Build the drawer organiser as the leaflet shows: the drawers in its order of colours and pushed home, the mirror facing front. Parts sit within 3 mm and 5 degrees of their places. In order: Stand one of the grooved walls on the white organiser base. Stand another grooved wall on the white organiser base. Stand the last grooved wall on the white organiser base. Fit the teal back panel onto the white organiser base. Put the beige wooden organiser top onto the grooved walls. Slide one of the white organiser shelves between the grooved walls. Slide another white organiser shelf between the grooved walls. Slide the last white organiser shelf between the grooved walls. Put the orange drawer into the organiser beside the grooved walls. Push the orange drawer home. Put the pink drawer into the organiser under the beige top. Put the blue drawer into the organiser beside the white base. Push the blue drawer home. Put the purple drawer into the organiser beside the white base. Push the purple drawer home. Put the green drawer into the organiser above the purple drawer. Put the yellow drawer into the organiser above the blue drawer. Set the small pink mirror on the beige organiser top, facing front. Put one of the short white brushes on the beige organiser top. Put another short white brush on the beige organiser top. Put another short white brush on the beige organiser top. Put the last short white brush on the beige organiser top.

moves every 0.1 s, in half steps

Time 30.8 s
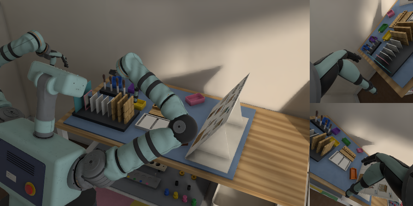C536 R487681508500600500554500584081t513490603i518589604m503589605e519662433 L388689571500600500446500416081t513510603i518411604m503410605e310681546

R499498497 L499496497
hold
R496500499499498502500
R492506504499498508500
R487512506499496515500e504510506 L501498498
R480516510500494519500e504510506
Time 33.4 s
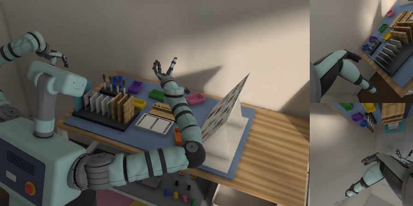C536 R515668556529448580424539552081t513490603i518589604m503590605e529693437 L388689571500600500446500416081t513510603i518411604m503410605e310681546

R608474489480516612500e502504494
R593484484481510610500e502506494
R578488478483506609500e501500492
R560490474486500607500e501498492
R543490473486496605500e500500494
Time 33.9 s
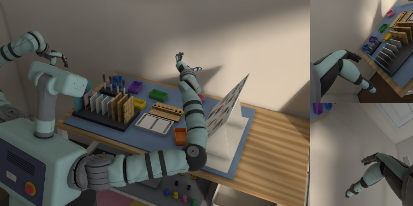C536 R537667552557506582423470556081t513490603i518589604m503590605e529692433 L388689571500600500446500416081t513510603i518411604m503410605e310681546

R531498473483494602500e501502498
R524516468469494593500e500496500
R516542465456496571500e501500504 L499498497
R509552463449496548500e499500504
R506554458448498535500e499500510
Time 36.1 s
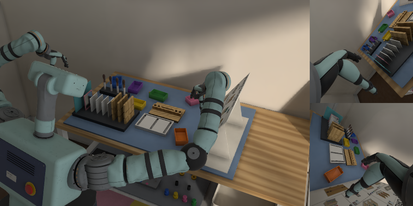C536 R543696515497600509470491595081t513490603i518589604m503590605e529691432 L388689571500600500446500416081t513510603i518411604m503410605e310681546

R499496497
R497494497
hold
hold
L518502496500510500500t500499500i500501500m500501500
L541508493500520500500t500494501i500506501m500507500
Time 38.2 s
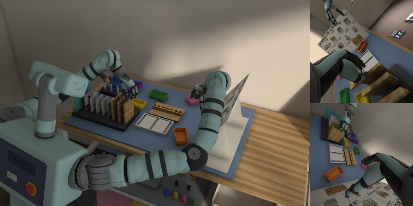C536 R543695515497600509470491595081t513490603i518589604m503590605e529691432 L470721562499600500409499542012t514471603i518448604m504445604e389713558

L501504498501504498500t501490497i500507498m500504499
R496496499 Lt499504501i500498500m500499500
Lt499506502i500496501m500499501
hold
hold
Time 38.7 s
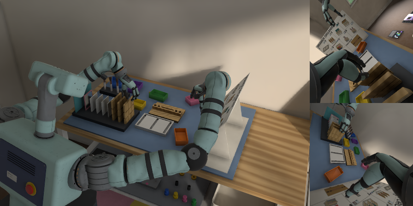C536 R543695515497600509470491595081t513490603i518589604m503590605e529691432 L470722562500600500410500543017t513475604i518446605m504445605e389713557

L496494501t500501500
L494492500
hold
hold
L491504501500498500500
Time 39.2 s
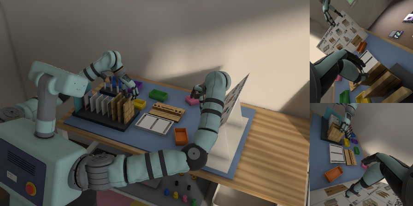C536 R543695515497600509470491595081t513490603i518589604m503590605e529691432 L470721562500600500410500543019t512476604i518445605m504445605e389713558

L487514502
L491526501
L496532501
L496526499
L496516499
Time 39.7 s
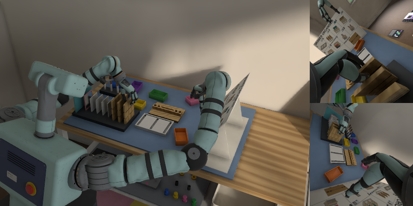C536 R543695515497600509470491595081t513490603i518589604m503590605e529691432 L468728563500600500409500542019t512476604i518445605m504445605e387718558

L498506499
L498500499
hold
hold
L496496499t500498500i500502500m500503500
Lt500495500i500504500m500505500
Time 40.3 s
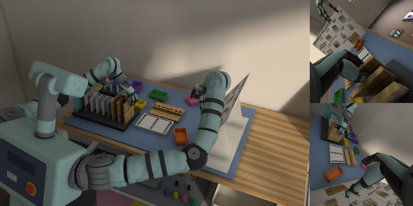C536 R543695515497600509470491595081t513490603i518589604m503590605e529691432 L468730563500600500409500542017t513476604i518446605m504446606e386719557

Li500504500m500506500
Lt500496500i500505500m500506500
Lt500496500i500505500m500506500
Lt500496500i500505500m500506499
Lt500501500i500505500m500500499
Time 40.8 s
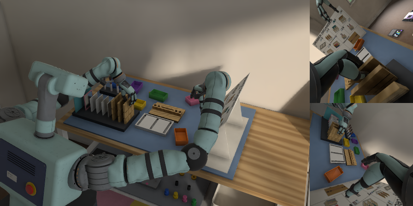C536 R543695515497600509470491595081t513490603i518589604m503590605e529691432 L468730563500600500409500542007t512472605i518452606m503453606e386719558

Lt500496499i500502500m500502499
Lt501490497i500504498m500504498
L496490499t502484495i499506497m500505498
L496482499i499507497m500505498
L496474499t501485495i499508497m500506498
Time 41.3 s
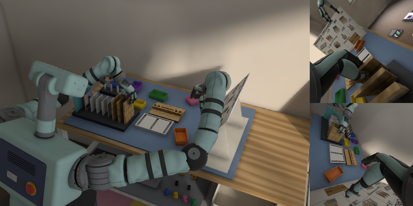C536 R543695515497600509470491595081t513490603i518589604m503590605e529691432 L468728563500600500409500542005t513471605i517453605m503453606e387718558

L496468499
L496460499
L497446497m501506497
L496418494
L491392490e518432496
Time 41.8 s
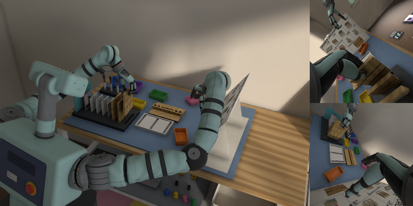C536 R543695515497600509470491595081t513490603i518589604m503590605e529691432 L468711562500600500409500542005t513471605i517453605m503453606e388708558

L481384474
L470392453
L454422431501500498500
L443462414
L441512414
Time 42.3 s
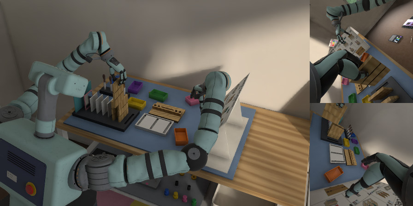C536 R543695515497600509470491595081t513490603i518589604m503590605e529691432 L457692545501600501409500542005t513471605i517453605m503453606e383695560

L450556425e463556515
L467588448e471580509
L481602470e478588503
L490586486e484576497
L493556495e491550495
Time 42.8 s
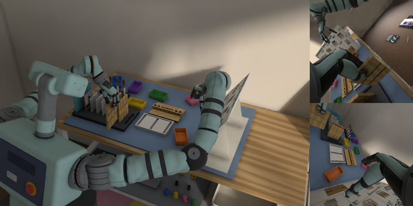C536 R543696515497600509470491595081t513490603i518589604m503590605e529691432 L451714536501600500409500542005t513471605i517453605m503453606e375713563

L494526498e497526497
Le503510499
hold
hold
R496496499
R495486496e497494509 L497486497e489476500
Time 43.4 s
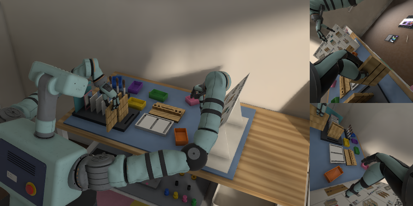C536 R543695515497600509470491595081t513490603i518589604m503590605e529691432 L451717536500600500409500542005t513471605i517453605m503453606e374716562

R495468496e493480508 L495470496e477442498
R494454494501500498500e488464509 L493458495503500499500e473426493
R494448494501500498500e488458511 L495450496e477422488
R495442496e486452516 L497442497e482420485
R498448499e484452516 L498448499e486430485
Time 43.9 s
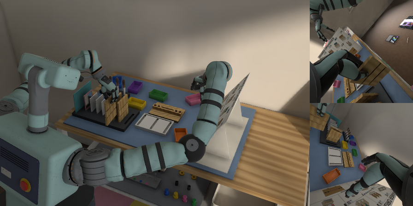C536 R542683514498600509470491595081t513490603i518589604m503590605e526680433 L450705535501600501409500542005t513471605i517453605m503453606e367695561

R497458501e485456512 L497456501e488442485
R497460501e486460510 L497460501e490450486
R497462501e488462511 L497462501e493454485
R496462499e486462510 L498462499e495454485
R496462499e486462510 L496462499e495454485
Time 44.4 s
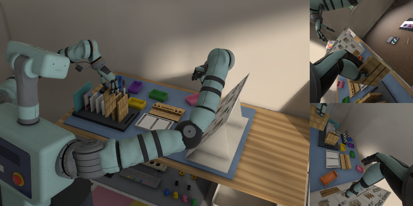C536 R543672514498600509470491595081t513490603i518589604m503590605e523668435 L451694535501600501409500542005t513471605i517453605m503453606e364680557

R498462499e485462512 L496462499e495456485
R497462501e485460514 L498462499e496456486
R497464501e485460514 L499462502e498456487
R497466501e485462514 L497464501e498456487
R497468501e485464514 L497468501t500486495i500509496m500505498e496458486
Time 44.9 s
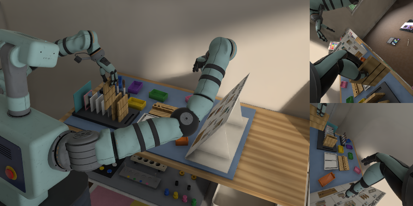C536 R543662515498600509470491595081t513490603i518589604m503590605e519657437 L451685535500600501409500542005t513471605i517453605m503453606e362667553

R497478501500500500500e487472512 L498478499500500500500e498468487
R497492501e491488514 L498492499e500484494
R497500501
hold
hold
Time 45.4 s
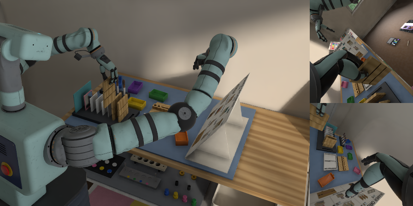C536 R543661515497600509470491595081t513490603i518589604m503590605e517654438 L451683536500600501409500542005t512471605i518453605m503453606e362662551

hold
L495494496500500500500
B501495501
L498494499 B504487503
B507477505
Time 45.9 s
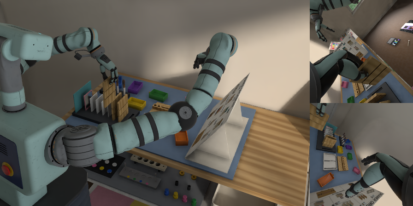C536 R544660515498600509470491595081t513490603i518589604m503590605e520654437 L452682535501600500409500542005t512471605i518453605m503453606e364662550

R510502495499500502500 B510467507
B513459509
B515451511
B517445512
B519442513
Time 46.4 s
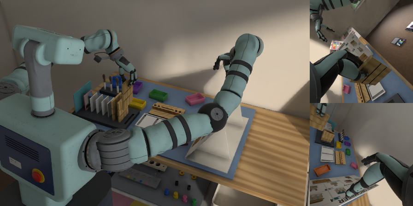C536 R566660514497600508466491594081t513490603i518589604m503590605e544653436 L473682531500600500408500539005t512471605i518453605m503453606e384662543

B520439514
B519438514
B519439514
B519441513
B517445512
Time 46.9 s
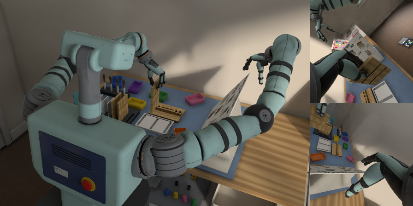C536 R597661515496600508461491592081t513490603i518589604m503590605e578653436 L503682526500600501406500534005t512471605i518453605m503453606e413662534

B515451511
B513458509
B510467507
B507476505
L490496499 B504486503
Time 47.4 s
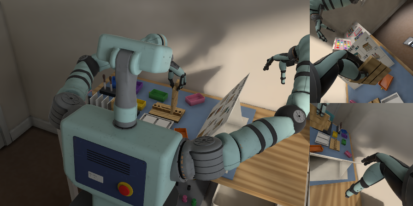C536 R616661516496600508458491590081t513490603i518589604m503590605e599653436 L522682524500600501405499531005t512471605i518453605m503453606e430662529

hold
hold
hold
hold
hold
